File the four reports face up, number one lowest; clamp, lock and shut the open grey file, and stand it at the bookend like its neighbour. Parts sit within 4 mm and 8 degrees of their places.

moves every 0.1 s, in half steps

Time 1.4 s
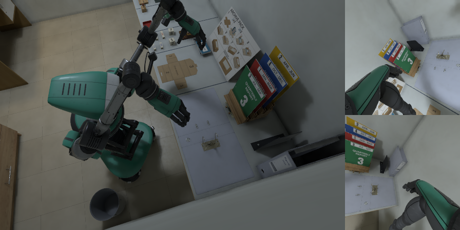C565 R494656322500600501594501466096t515488623i521606624m504606625r487607622l472604602e419670305 L515673422500600500406499534096t515512623i521394624m504394625r487393622l472396602e457694461

hold
R498494500e498496500 L498494500
R494482501e495484503 L496482501e509494496
R493468504500500498500e491470506 L492468502500500498500e515486493
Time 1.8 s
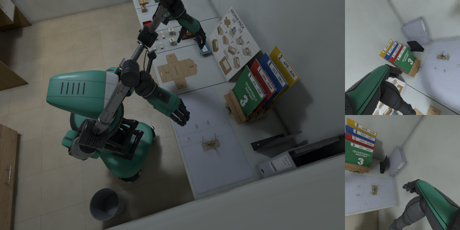C565 R493654322500600501594501466096t515488623i521606624m504606625r487607622l472604602e418668306 L514670422500600500406500534096t515512623i521394624m504394625r487393622l472396602e457693461

R493456504e488458511 L492458502e511472492
R494448501e489452525 L494450501e504458491
R496440501e490452559 L496442501e502450487
R500446500e493458565 L500448500e500450490
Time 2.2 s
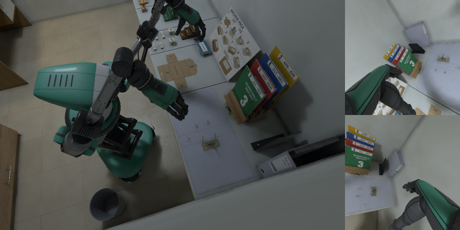C565 R491642322500600501594500466096t515488623i521606624m504606625r487607622l472604602e416659313 L513659423501600500406501534096t515512623i521394624m504394625r487393622l472396602e459684458

R502452502e491458545 L502452500e497452495
R504456499e492456520 L502456500e493456497
R502456500e490456512 L500458498e494458499
R502452498e491454506 L500456498e495456497
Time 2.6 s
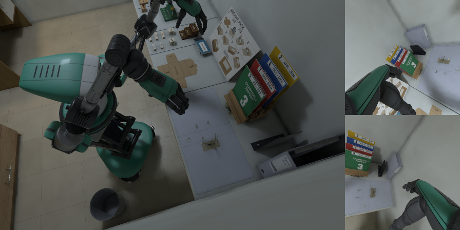C565 R492632322501600501594499467096t515488623i521606624m504606625r487607622l472604602e414649320 L513649423500600500406500534096t515512623i521394624m504394625r487393622l472396602e458674457

R498450500e489454504 L502456500e495456497
R489442504498500498500e483450506 L502456500e495456495
R479432508498500498500e479446506 L502456500e497456495
R474424511497500496500e475444507 L502454498e496454493
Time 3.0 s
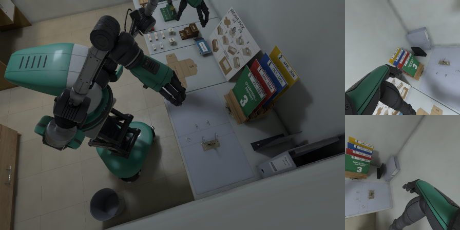C565 R488620323504600499594496467096t515488623i521606624m504606625r487607622l472604602e410638321 L514639423500600500406500534096t515512623i521394624m504394625r487393622l472396602e457664456

R473424510499500496500e475444509 L502456498e495456495
R473428510500500498500e477446509 L502458500e495456495
R477438509498500498500e481448508 L502462500e495460497
R485452507e486454511 L504472497e496466503
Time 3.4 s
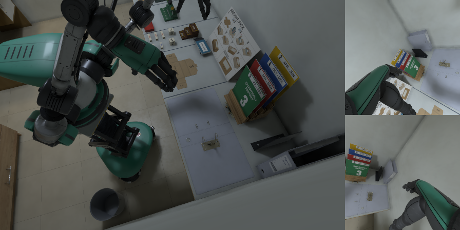C565 R483605325507600498594493467096t515488623i521606624m504606625r487607622l472604602e405626323 L514631422500600500406500534096t515512623i521394624m504394625r487393622l472396602e456655455

R493470504e493474507 L504486499500500502500e498480502
Re496492503 L504498499
hold
R500500500
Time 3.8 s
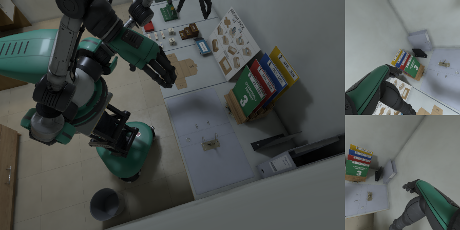C565 R483603326506600498594493467096t515488623i521606624m504606625r487607622l472604602e405622324 L515631422499600500406499534096t515512623i521394624m504394625r487393622l472396602e456652456

hold
hold
B500500499
B500501493
